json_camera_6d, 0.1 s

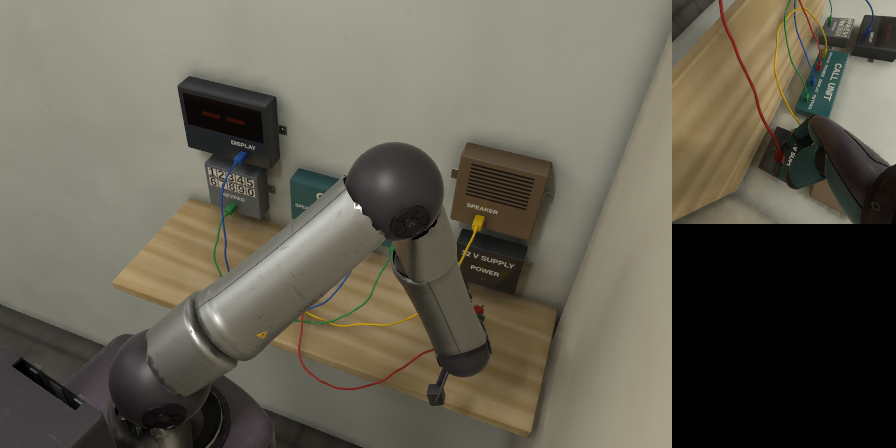R 239 158 1125, 68 7 73, -65 -41 64, 5, tips 15 33 124, 16 60 125, 7 45 64, -10 42 57, -22 42 52. Base. Camera 990, 1 -74 -67
{"arm": {"position": [0.239, 0.158, 1.125], "rotation": [-0.343, 0.911, 0.230, -0.651, -0.407, 0.641], "gripper": 0.005, "thumb": [0.015, 0.033, 0.124], "index": [0.016, 0.060, 0.125], "middle": [0.007, 0.045, 0.064], "ring": [-0.010, 0.042, 0.057], "little": [-0.022, 0.042, 0.052]}, "base": [0.000, 0.000, 0.000]}

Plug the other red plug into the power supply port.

{"arm": {"position": [0.253, 0.125, 1.174], "rotation": [-0.170, 0.977, 0.127, -0.822, -0.212, 0.529], "gripper": 0.000, "thumb": [0.016, 0.045, 0.120], "index": [0.017, 0.048, 0.121], "middle": [0.007, 0.045, 0.064], "ring": [-0.010, 0.043, 0.056], "little": [-0.021, 0.042, 0.052]}, "base": [0.000, 0.000, 0.000]}
